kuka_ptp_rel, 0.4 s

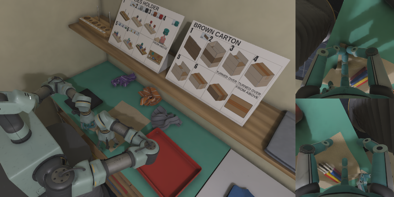R joints 77 20 -90 124 -140 114 127, 348 -34 30, 0 0 -100, -49 87 0, 68, tips 0 -42 146, 36 21 147, -36 21 146. L joints 64 40 -78 133 -152 124 106, 350 157 9, 1 1 -100, 51 86 1, 1, tips 0 14 141, 6 -2 139, -6 -2 139. Torso joints 292. Base. Camera 47 -580 1043, 53 46 -71, 70 -71 6

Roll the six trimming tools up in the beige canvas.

R: PTP_REL {A1 0.00, A2 -0.05, A3 -0.02, A4 0.01, A5 -0.03, A6 0.03, A7 0.05}
R: GRIP(68.5)
L: PTP_REL {A1 -0.04, A2 0.05, A3 0.01, A4 0.05, A5 -0.02, A6 -0.03, A7 0.01}
L: GRIP(0.0)
L: SET_thumb({thumb_x 0.0, thumb_y 2.3, thumb_z 3.7})
L: SET_index({index_x 4.4, index_y -2.9, index_z 5.6})
L: SET_middle({middle_x -4.4, middle_y -2.0, middle_z 5.6})
